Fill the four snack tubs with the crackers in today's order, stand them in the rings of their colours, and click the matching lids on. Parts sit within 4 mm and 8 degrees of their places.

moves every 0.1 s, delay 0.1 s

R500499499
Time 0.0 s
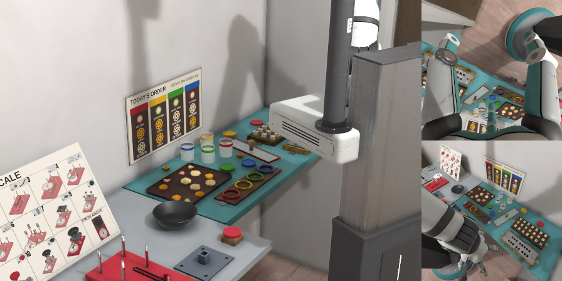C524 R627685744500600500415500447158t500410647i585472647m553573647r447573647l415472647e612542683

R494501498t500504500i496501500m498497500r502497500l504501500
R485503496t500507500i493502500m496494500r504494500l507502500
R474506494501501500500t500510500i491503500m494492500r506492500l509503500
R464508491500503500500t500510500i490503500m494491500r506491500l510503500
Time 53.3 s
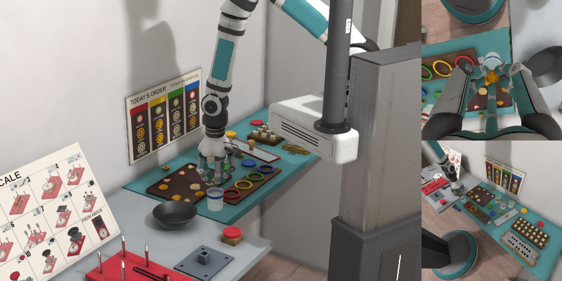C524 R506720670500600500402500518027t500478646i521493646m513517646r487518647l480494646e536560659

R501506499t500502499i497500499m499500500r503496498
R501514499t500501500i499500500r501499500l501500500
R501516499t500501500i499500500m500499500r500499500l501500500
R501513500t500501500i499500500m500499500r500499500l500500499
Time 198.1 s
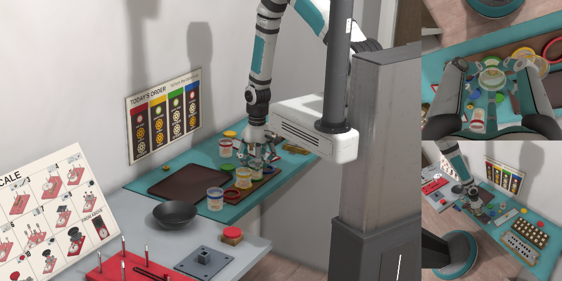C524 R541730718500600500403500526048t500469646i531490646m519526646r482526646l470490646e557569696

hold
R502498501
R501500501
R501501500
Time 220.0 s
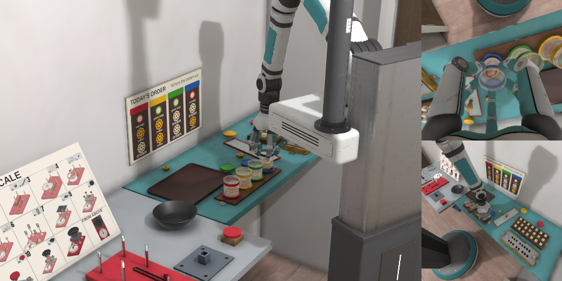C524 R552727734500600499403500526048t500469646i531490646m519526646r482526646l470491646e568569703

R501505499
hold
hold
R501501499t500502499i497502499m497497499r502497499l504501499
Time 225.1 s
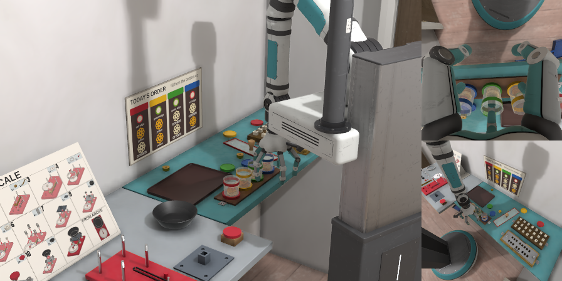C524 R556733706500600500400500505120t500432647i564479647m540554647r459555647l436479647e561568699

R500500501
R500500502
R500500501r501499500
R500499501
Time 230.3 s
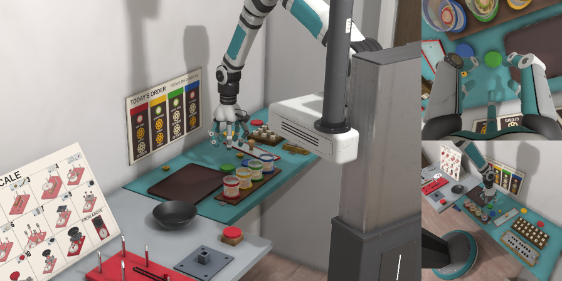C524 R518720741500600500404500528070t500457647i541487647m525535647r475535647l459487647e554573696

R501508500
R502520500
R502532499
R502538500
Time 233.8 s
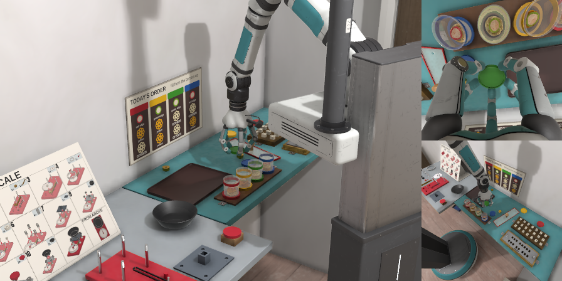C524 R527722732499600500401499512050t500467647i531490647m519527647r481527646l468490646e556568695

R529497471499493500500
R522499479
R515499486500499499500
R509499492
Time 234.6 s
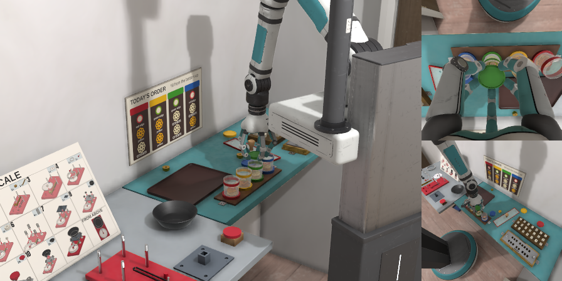C524 R541720718500600500400500501050t500467647i531490647m519527647r481527646l468490646e560561692

Rt500505498i492503497m495493497r505494497l508503497
Rt500509496i487504495m492489495r508490495l513504495
Rt500510496i485505494m491487494r509488494l515505494
Rt500510496m491487493
Ri485505494
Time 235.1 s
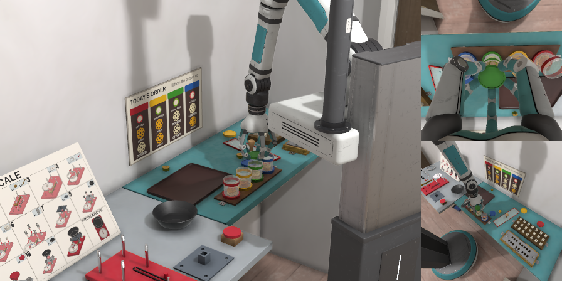C524 R541720718500600500400500501049t500467646i531490646m519526647r481526646l469490646e560561692

hold
hold
R500504499
R500509499500499501500
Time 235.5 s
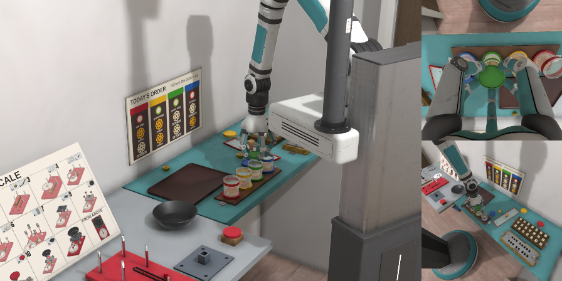C524 R541721718500600500400500501049t500467646i531490646m519526646r481526646l469490646e560562692

R500510500
R501508500500500500500
R502505499
R501503499
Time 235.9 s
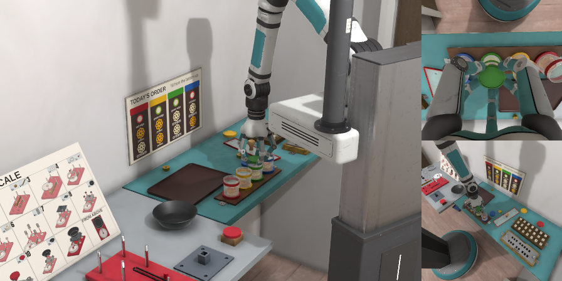C524 R541725718500600500400500500049t500467646i531490646m519526646r481526646l469490646e559565694

R501502500
R501502500
R501503500
R501504500
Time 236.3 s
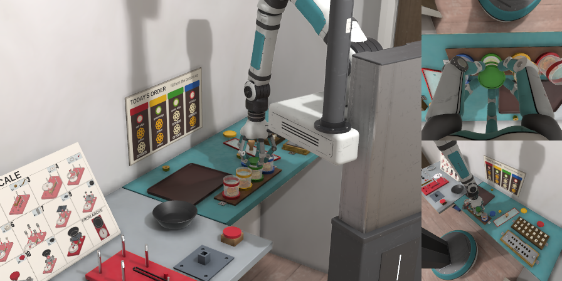C524 R541726718500600500400500500049t500467646i531490646m519526646r481526646l469490646e558566695

R502506500
R502508500
R501510499
R501512499
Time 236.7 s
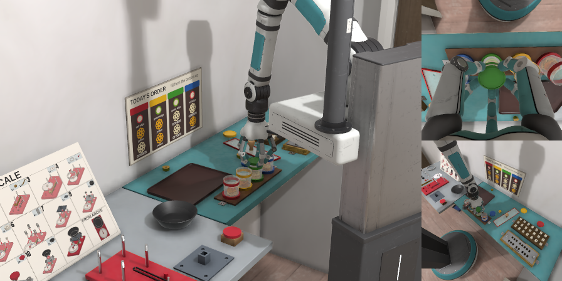C524 R541727718500600500400500500048t500468646i531490646m519526646r482526645l470490646e558567695

hold
hold
R502507499
R502504499
R502501499
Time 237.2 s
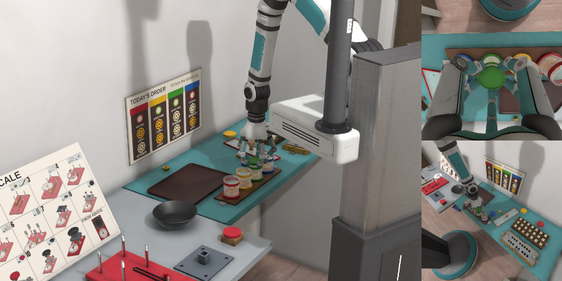C524 R541727718500600500400500500048t500467646i531490646m519526645r482526645l470490646e558567695

R502499499
R502499499
hold
hold
Rt500505499i492503498m495494498r504494498l507502498
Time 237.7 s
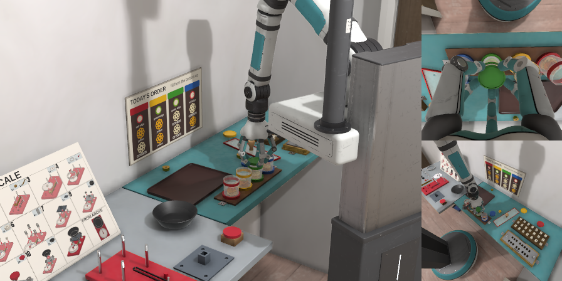C524 R541727718500600500400500500049t500467646i531490646m519526645r481526646l469490646e558566695

Rt500499500i499500500m500499500r500499500l501500500
Ri501500500m501500500r500501500l499500500
R501500500m500501500r500501500
Rt500500499i501500500m500501500r500501500l499500500
Rt500499500m500501500r499501500
Rt500496500i504499500m502503500r498503500l496499500
Rm502503499
Rr498502500
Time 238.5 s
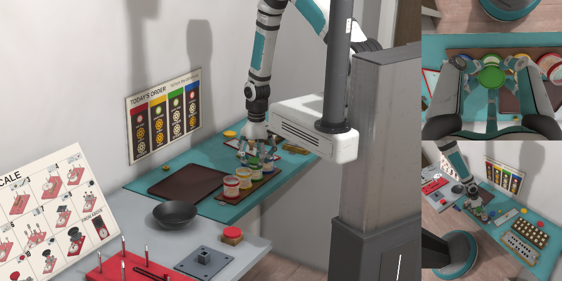C524 R541727718500600500400500500054t500464646i534489647m521528646r480529646l467489646e558566695

Ri502499500m501502500r498502500l498499500
Rt500499500m501502501
Ri501500500l499499500
Rl499500500
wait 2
R501491501t500496500i503499500m502503500r498503500l497499500
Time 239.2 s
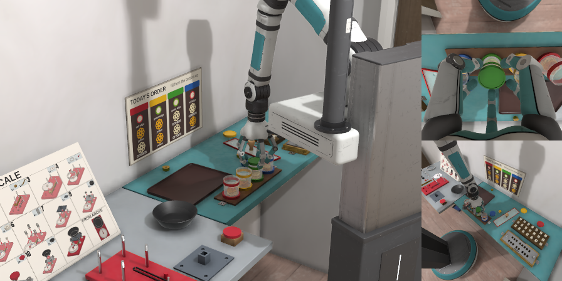C524 R541727718500600500400500500062t500461646i537488647m523532646r477532646l463488646e558566695

R500483505
R499481518i503499500l497499500
R497484531
R495490541
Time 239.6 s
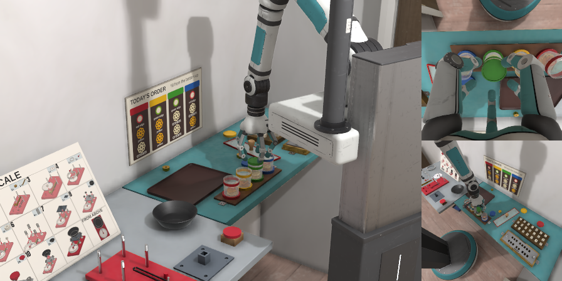C524 R540720724500600500400500500069t500457646i540487647m525534646r475534646l460487646e562563694

R495495545
R495498543
R496500539
R497501529
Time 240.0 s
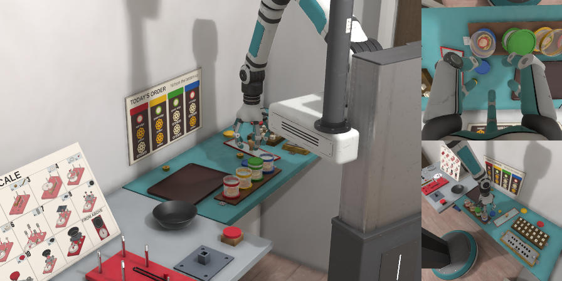C524 R537719743500600499400500500069t500457646i541487647m525534646r475534646l459487646e564568700

R499501518
R500501508
hold
R501499500
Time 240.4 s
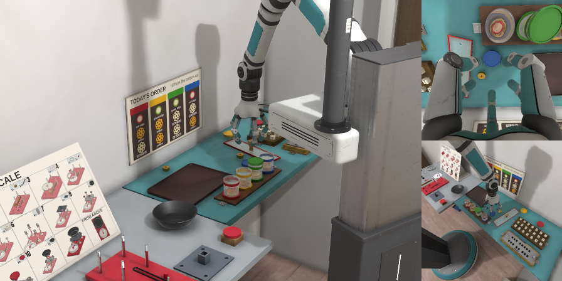C524 R536720750500600500400500500069t500457646i541487647m525534646r475534646l459487646e564571702

hold
hold
R501509499
R500521499
R500533499
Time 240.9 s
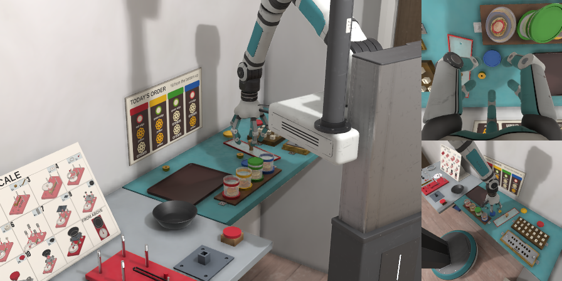C524 R536721750500600500400500500069t500457646i541487647m525534646r475534646l459487646e563572703

R500538500
R501535499
R501527500
R501519500
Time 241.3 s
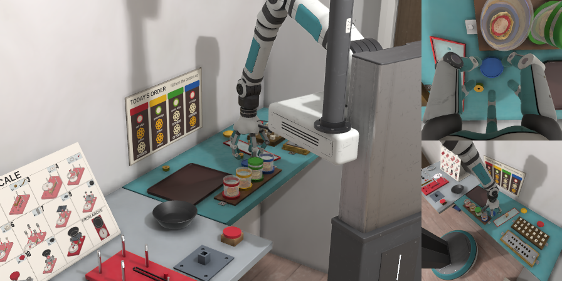C524 R536738750500600500400500500069t500457646i541487647m525534646r475534646l459487646e560586708

R502512499
R501505499
R501501499
hold
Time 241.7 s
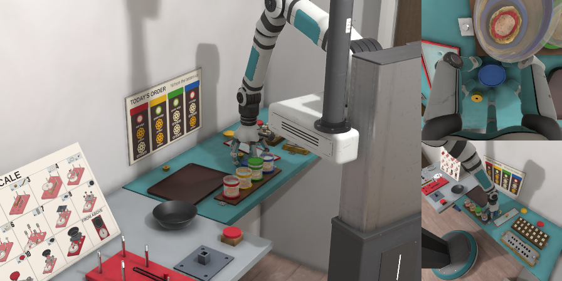C524 R536743750500600500400500500069t500457646i541487647m525534646r475534646l459487646e560589709

hold
Rt500503500i496501500m498498500r501498500l503501500
Rt500506500i493502500m496495500r503495500l506502500
Rt500509500i490503500m494492500r505492500l509503500
Rt500510500i495502499m494491500r506491500l510503500
Rt500504500i495502499m497496500r503497500l505501500
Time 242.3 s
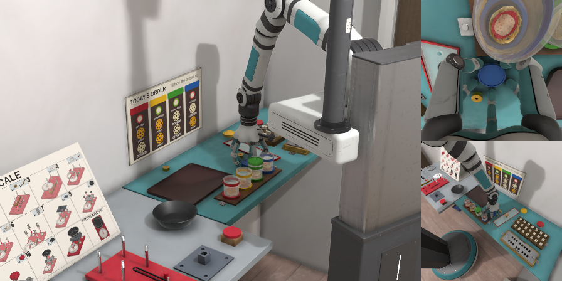C524 R536743750500600500400500500056t500464646i534489647m521529646r478529646l466489647e560589709

Ri495502500m497496500r503497500l505502500
Rt500502499i495502499m497497498r502497499l504501498
Rt500504499i494502498m496495498r503495498l506502498
Rl506502497
Rt500504499m497495498
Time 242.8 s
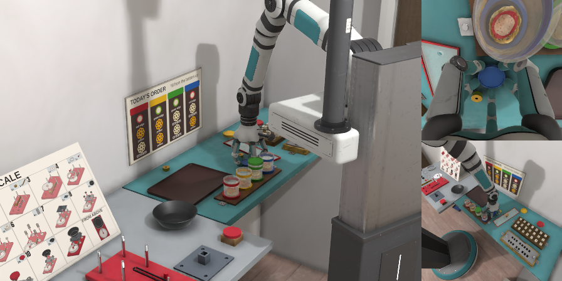C524 R536743750500600500400500500051t500466646i531490647m519527647r480527646l468490647e560589709

hold
hold
R501490500
R501478500500501500500
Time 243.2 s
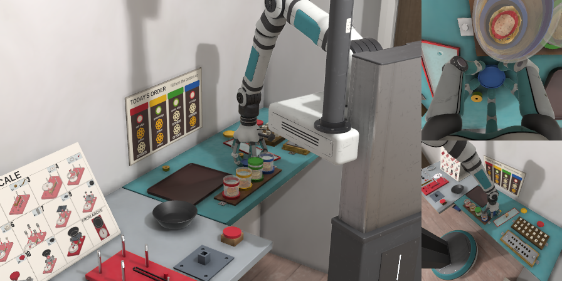C524 R536742750500600500400500500050t500467646i532490647m519527647r480527646l468490646e560589709

R502465498500504500500
R505456495500507500500
R513456488500509500500
R522463479500509500500
